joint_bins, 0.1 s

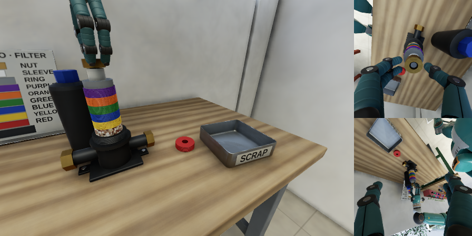R joints 80 101 -34 109 -43 86 70, 360 -264 420, 16 55 -82, -90 43 11, 126, tips 0 -75 146, 12 74 147, -12 74 147. L joints 123 44 -101 80 -59 80 84, 506 75 255, -1 0 -100, 87 49 0, 45, tips 0 32 145, 12 -30 146, -12 -30 146. Torso joints 479. Base. Head -12 24. Camera 198 -20 251, 89 -20 -41, -21 -98 0

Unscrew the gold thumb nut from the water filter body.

128 128 128 128 128 128 128 255 128 128 128 128 128 128 128 128 128 124 128 135 128 123 132 89 92 128 128 128 128 128 128 128 128 128 128 128 128 128 128 128
